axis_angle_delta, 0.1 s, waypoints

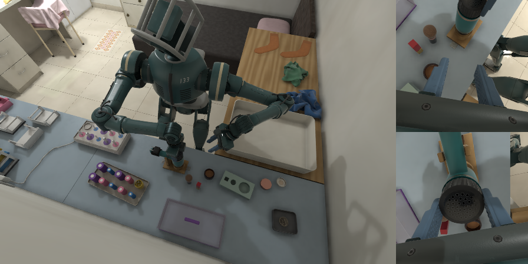R 373 71 168, 1 -1 -100, -100 8 -1, 57. L 327 227 230, 17 -57 -80, -95 -30 1, 40. Base. Camera 727 237 1005, -51 -9 -85, -20 98 1

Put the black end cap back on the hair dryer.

right position: 0.2 0.0 -0.2; rotation: 0.01 -0.02 -1.00 38.6; gripper: 4.7
left position: 0.1 -0.1 0.0; rotation: 0.82 0.57 0.08 0.4
base: 0.0 0.0 0.0
